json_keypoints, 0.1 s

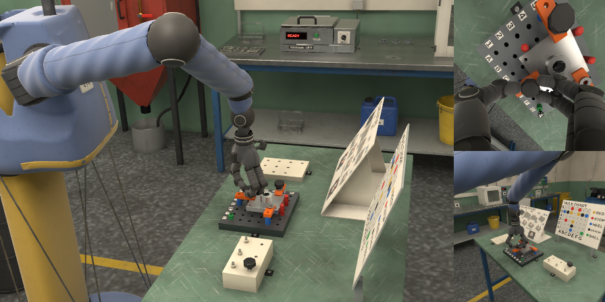R 671 -119 74, 1 0 -100, 65 -76 0, 23, tips 0 -24 158, 15 22 160, -15 21 159. Base. Camera 871 -1678 945, -15 90 -42, 99 14 -6
{"arm": {"points": [670.0, -119.5, 194.4, 657.3, -102.6, 74.3, 685.5, -135.3, 74.5], "thumb": [0.0, -24.2, 157.9], "index": [15.2, 21.7, 159.9], "middle": [-15.2, 21.2, 159.4]}, "base": [0.0, 0.0, 0.000]}

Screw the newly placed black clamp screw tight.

{"arm": {"points": [671.1, -119.1, 194.1, 668.4, -106.4, 74.0, 676.5, -131.6, 74.1], "thumb": [0.0, -15.2, 153.9], "index": [15.2, 15.0, 156.6], "middle": [-15.2, 14.2, 156.4]}}
